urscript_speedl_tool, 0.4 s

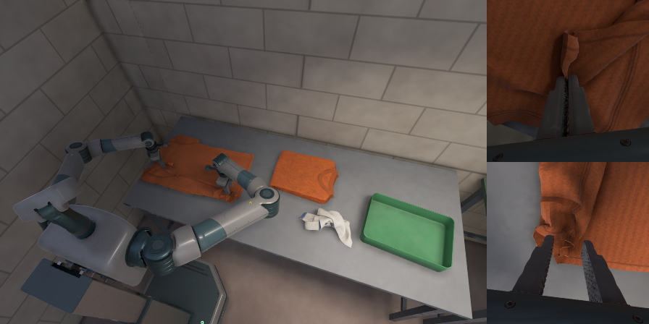R -208 1268 719, 0 100 -1, 33 1 94, 38. L -650 1314 945, 0 100 1, 27 1 -96, 3. Base. Camera 1342, -8 81 58, 100 10 0

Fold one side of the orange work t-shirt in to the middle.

speedl(in_tool([-0.002, 0.001, 0.087, 0.00, 0.00, 0.00]), a=5) # right
rq_move(178) # right
speedl(in_tool([0.000, 0.000, 0.000, 0.00, 0.00, 0.00]), a=5) # left
rq_move(252) # left
set_base([0.000, 0.000, 0.000])
